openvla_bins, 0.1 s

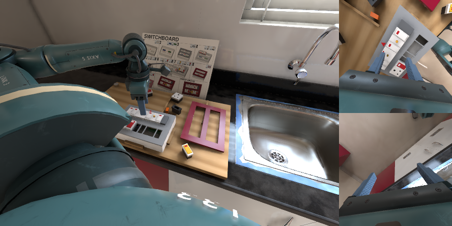R 635 286 -61, 0 73 69, -68 -50 54, 110. L -95 -26 516, 0 72 69, 1 69 -72, 55. Base. Head 47 43. Camera 468, 0 -73 -69

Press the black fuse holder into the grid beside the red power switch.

128 128 128 128 128 128 255 144 123 139 128 108 109 127 128 128 128 128 128
